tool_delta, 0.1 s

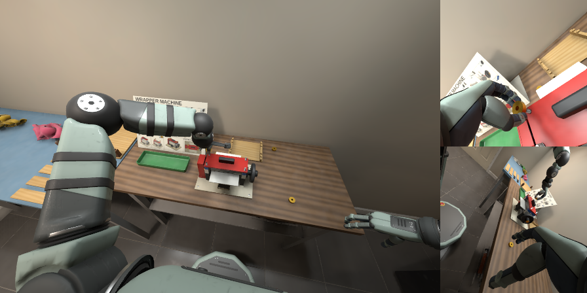R 429 497 92, 0 100 0, -81 0 58, 79, tips 13 -7 104, 20 85 106, 5 85 105, -9 34 55. L -52 508 429, 0 100 -1, 8 -1 -100, 19, tips 13 -22 104, 20 -54 105, 4 -55 105, -8 -36 47. Base. Camera 685, 0 75 66, 100 0 0

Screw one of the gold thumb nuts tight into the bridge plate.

R500500500500500500501t500500500i500499500m500500500r500500500 L500501503501499500485t501482494i499508498m500509497r500500500 B500500500
